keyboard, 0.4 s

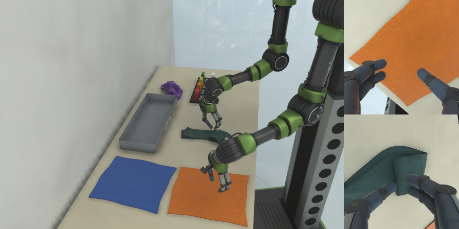R 179 1011 1396, 26 95 -20, 74 -33 -59, 18, tips 0 -18 145, 12 17 146, -12 17 146. L 144 963 937, 0 100 0, -51 0 86, 52, tips 0 35 145, 12 -34 147, -12 -34 147. Base. Camera 1080, -2 55 83, 100 4 0

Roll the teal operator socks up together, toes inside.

R> d10 r1 s9 i4 e1 j4 L> x1
